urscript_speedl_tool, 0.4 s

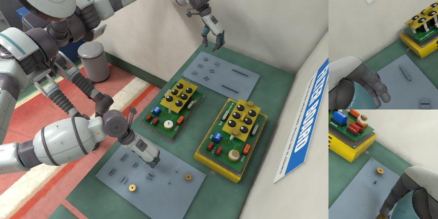R -52 861 353, 2 100 -1, 84 -2 -55, 9, tips 20 37 153, 23 78 155, 9 54 86. L 267 745 973, 1 100 -1, -84 1 54, 29, tips 22 -33 153, 34 -82 155, 9 -83 154. Base. Camera 1721, 1 81 58, 100 -2 0

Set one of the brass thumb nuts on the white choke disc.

speedl(in_tool([0.148, -0.018, -0.120, -0.02, -0.01, 0.00]), a=5) # right
rq_move(255) # right
set_thumb([0.000, 0.000, 0.000]) # right
set_index([0.000, 0.000, 0.000]) # right
set_middle([0.000, 0.001, -0.010]) # right
speedl(in_tool([0.000, 0.000, 0.000, 0.00, 0.00, 0.00]), a=5) # left
rq_move(192) # left
set_thumb([0.000, 0.000, 0.000]) # left
set_index([0.000, 0.000, 0.000]) # left
set_middle([0.000, 0.000, 0.000]) # left
set_base([0.000, 0.000, 0.000])
